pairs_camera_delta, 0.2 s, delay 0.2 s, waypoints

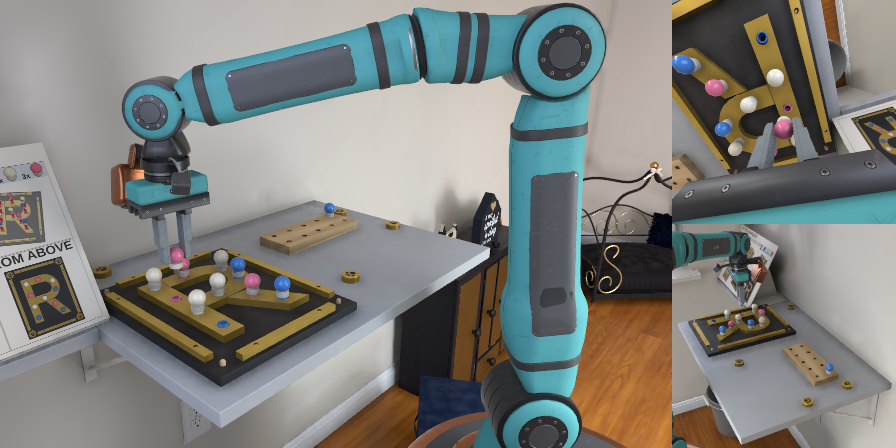R -252 45 852, 0 94 34, -73 23 -64, 24. Camera 437, 1 -94 -33

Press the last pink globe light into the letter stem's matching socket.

position x=-5 y=+29 z=+3 rotation rx=-0.3 ry=+0.4 rz=+0.2 grip=-24
